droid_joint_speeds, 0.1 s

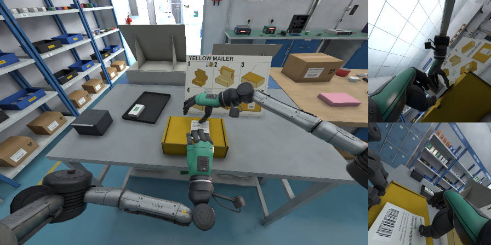R joints 77 31 -74 74 119 -44 -56, 591 19 105, 10 40 -91, 22 88 41, 59, tips 17 11 124, 21 84 125, 4 85 125, -12 85 122, -28 87 109. L joints 52 23 -95 115 -59 -101 77, 453 -7 110, 88 22 -42, -45 13 -88, 22, tips 14 -28 124, 21 -65 125, 4 -65 125, -13 -65 121, -28 -68 109. Torso joints 237. Base. Head 6 35. Camera 143 9 475, 74 8 -67, 10 -99 -1

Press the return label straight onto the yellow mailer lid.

[0.00, 0.00, 0.00, 0.00, 0.00, 0.00, 0.00, 0.28, 0.000, 0.000, 0.000, 0.000, 0.000, 0.000, 0.000, 0.000, 0.000, 0.000, 0.000, 0.000, 0.000, 0.000, 0.000, -0.17, 0.13, 0.06, 0.16, -0.19, 0.07, 0.01, 0.77, 0.000, 0.000, 0.000, 0.000, 0.000, 0.000, 0.000, 0.000, 0.000, 0.000, 0.000, 0.000, 0.000, 0.000, 0.000, 0.000, 0.000, 0.000, 0.00, 0.00, 0.00]
